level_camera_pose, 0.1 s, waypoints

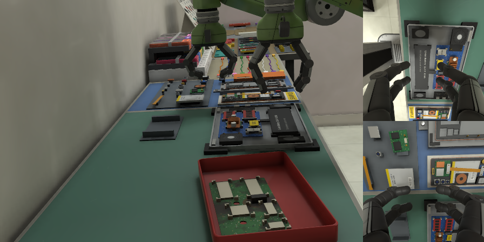R 61 249 1208, 0 100 0, 99 0 -12, 45, tips 19 -31 131, 18 30 131, -18 30 130, -18 -30 130. L 190 218 933, -1 100 0, -99 -1 12, 56, tips 18 36 147, 18 -36 147, -18 -36 147, -18 36 147. Base. Camera 324, -2 29 96, 100 8 0
R515562552500600500599500488045t500500500i500500500m500500500r500500500 L548554483499600500401499512056t500500500i500500500m500500500r500500500 B500500500

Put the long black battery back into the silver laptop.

Rt500500501 L544554466500600500401500513056t500501500i500499500
